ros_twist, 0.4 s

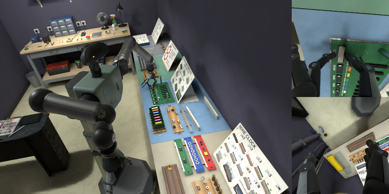R 429 -523 452, 0 0 -100, 0 100 0, 126, tips 0 -75 145, 23 74 147, 0 74 147, -23 74 147. L 98 730 31, -4 -3 -100, 89 46 -5, 21, tips 0 21 145, 23 -102 129, 0 -18 147, -23 -100 132. Base. Camera 789 -895 1188, -35 73 -59, 93 34 -13

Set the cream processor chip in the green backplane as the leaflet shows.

right_twist: {linear: {x: 0.000, y: 0.000, z: 0.000}, angular: {x: 0.00, y: 0.00, z: 0.00}}
right_gripper: {position: 0.126}
right_thumb: {thumb_x: 0.000, thumb_y: 0.000, thumb_z: 0.000}
right_index: {index_x: 0.000, index_y: 0.000, index_z: 0.000}
right_middle: {middle_x: 0.000, middle_y: 0.000, middle_z: 0.000}
right_ring: {ring_x: 0.000, ring_y: 0.000, ring_z: 0.000}
left_twist: {linear: {x: 0.000, y: -0.001, z: 0.000}, angular: {x: 0.02, y: 0.00, z: 0.00}}
left_gripper: {position: 0.012}
left_thumb: {thumb_x: 0.000, thumb_y: -0.014, thumb_z: 0.000}
left_index: {index_x: 0.000, index_y: 0.000, index_z: 0.000}
left_middle: {middle_x: 0.000, middle_y: 0.013, middle_z: 0.000}
left_ring: {ring_x: 0.000, ring_y: 0.000, ring_z: 0.000}
cmd_vel: {linear: {x: 0.000, y: 0.000}, angular: {z: 0.000}}
